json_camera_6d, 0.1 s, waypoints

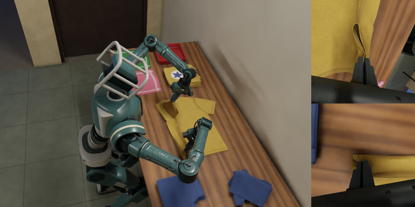R 172 256 1634, -37 72 59, -54 -68 49, 2. L 107 -22 1821, -42 70 57, -87 -14 -47, 3. Base. Camera 1384, 5 -70 -71
{"right": {"position": [0.172, 0.256, 1.634], "rotation": [-0.754, 0.137, -0.643, -0.542, -0.683, 0.490], "gripper": 0.002}, "left": {"position": [0.107, -0.022, 1.821], "rotation": [0.256, 0.699, -0.668, -0.869, -0.136, -0.475], "gripper": 0.003}, "base": [0.000, 0.000, 0.000]}

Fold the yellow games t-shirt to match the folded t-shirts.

{"right": {"position": [0.182, 0.260, 1.643], "rotation": [-0.722, 0.085, -0.687, -0.532, -0.703, 0.472], "gripper": 0.000}, "left": {"position": [0.139, -0.004, 1.853], "rotation": [0.257, 0.696, -0.671, -0.805, -0.229, -0.547], "gripper": 0.005}, "base": [-0.001, 0.000, 0.000]}
